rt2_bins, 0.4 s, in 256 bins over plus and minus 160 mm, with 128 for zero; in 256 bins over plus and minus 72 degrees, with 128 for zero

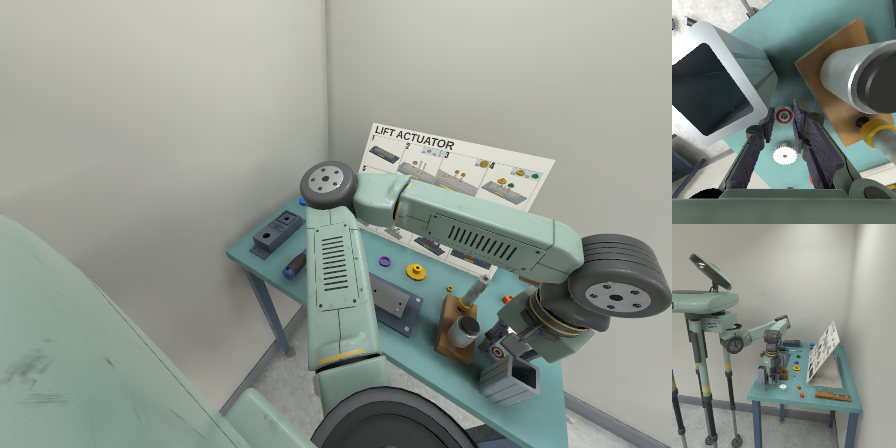R 513 -134 31, 0 0 -100, 50 87 0, 24. Base. Camera 226 45 487, 62 40 -68, 54 -84 0

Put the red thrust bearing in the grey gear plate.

0 128 131 193 128 128 128 255 128 128 128
